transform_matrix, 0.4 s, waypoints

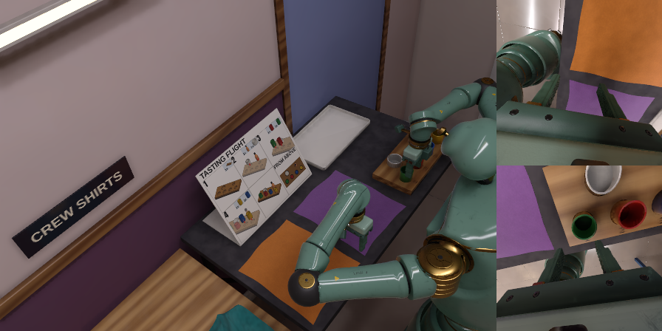R 355 -219 103, 1 0 -100, -3 -100 0, 55. L 355 181 129, -1 0 -100, 100 -4 -1, 66. Base. Camera -55 907 1276, 54 -48 -69, -75 -65 -12
right matrix: 1.000 -0.028 0.012 0.355 -0.028 -1.000 0.002 -0.219 0.012 -0.003 -1.000 0.103; gripper: 0.055
left matrix: 0.043 0.999 -0.009 0.355 0.999 -0.043 0.000 0.181 0.000 -0.009 -1.000 0.129; gripper: 0.066
base: 0.000 0.000 0.000

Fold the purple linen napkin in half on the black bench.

right matrix: 0.770 -0.638 0.010 0.349 -0.638 -0.770 0.002 -0.178 0.006 -0.008 -1.000 0.102
left matrix: 0.049 0.999 -0.010 0.350 0.999 -0.049 0.000 0.146 0.000 -0.010 -1.000 0.115; gripper: 0.060
